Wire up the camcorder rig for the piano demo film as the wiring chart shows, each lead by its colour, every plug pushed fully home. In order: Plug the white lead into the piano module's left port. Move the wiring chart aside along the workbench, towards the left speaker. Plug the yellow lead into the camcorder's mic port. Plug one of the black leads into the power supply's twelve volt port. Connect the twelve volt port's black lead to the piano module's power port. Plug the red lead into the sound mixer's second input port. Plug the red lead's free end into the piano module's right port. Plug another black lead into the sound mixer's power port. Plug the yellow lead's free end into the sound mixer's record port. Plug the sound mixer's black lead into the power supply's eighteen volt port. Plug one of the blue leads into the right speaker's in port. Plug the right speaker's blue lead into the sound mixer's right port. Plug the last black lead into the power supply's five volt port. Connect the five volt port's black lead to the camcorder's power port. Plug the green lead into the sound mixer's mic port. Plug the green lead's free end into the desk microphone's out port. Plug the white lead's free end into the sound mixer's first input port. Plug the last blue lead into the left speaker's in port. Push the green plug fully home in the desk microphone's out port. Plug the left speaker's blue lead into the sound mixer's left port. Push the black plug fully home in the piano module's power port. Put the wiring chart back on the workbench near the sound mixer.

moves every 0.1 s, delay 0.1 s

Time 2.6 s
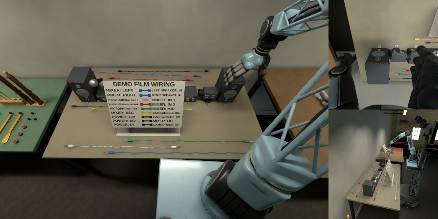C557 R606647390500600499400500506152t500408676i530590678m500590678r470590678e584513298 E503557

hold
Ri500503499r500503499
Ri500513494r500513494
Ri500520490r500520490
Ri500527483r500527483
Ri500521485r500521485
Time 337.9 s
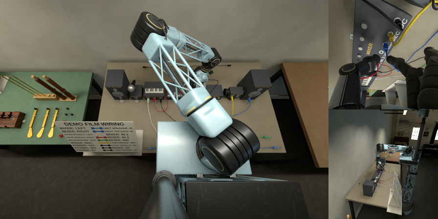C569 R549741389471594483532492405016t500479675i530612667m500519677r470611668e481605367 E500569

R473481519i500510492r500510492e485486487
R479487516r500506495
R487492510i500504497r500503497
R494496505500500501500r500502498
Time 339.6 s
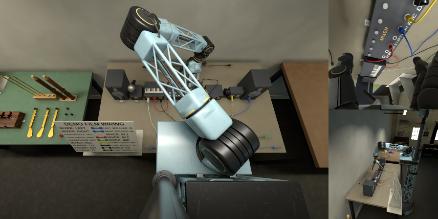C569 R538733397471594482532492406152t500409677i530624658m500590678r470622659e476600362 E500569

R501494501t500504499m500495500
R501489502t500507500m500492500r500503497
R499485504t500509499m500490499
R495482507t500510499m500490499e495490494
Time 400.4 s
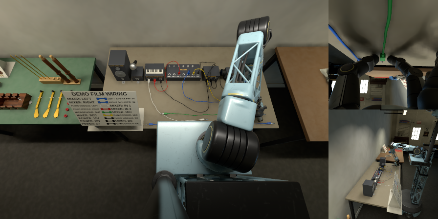C569 R684772343565576501499499600021t500477675i530625657m500522678r470624657e594619381 E500569

Rt500498501m500498500
R500503499t500500501m500497499
R500503498t500506498i500495504m500488496r500496504
Rt500515495i500493506m500475490r500493506
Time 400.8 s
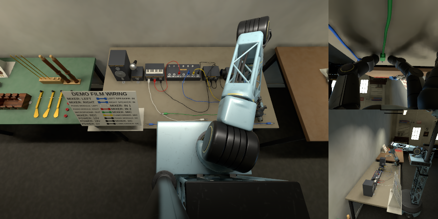C569 R684772343565576501499499600016t500479675i530624658m500518677r470624657e594620380 E500569

Rt500524489i500492506m500464481r500493506
Rt500526488i500492506m500465480r500492506
R500502501t500527487i500492506r500492506
R500500500i500492506m500466480r500492506
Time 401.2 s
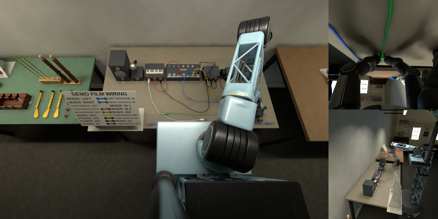C569 R683772342564576502499498600006t500482674i530618662m500512675r470614666e595619380 E500569

R500498500m500465480r500492505
R499492500i500492505r500492505
R497486500499499500500i500492505r500493504
R492481502498498500500t500524489i500492505m500467481r500493504
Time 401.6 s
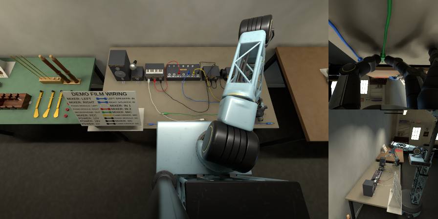C569 R683770343564577502499498600006t500483674i530611667m500512675r470606671e595617380 E500569

R486477504497498501500t500519492i500492505m500474487r500493504
R478475505495496502500t500513495i500492505m500481492r500492504
R473476506493493503500t500512496i500492504m500484494r500495502
R469478507490490504500i500492504m500484493r500498501
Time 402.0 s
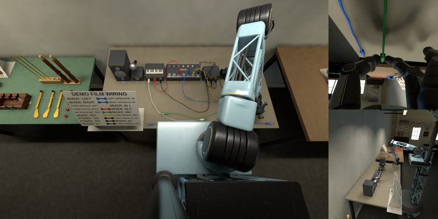C569 R675760344562578502493503600007t500482674i530602673m500513676r470597676e588608381 E500569

R466478509488488504500t500515494i500493504m500479490r500499500
R462478509488487505500t500518492m500474487
R459479509488487505500t500521490i500498501m500470484
R457480510488487505500t500523488m500467481e460471499
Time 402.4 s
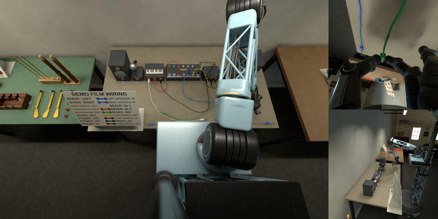C569 R660750347557582499474518595007t500482674i530594677m500513676r470595677e574596383 E500569

R454480511488486505500t500526487m500464478
R453481512489486505500
R452481512489486505500t500527486m500462477
R451482513489486505500
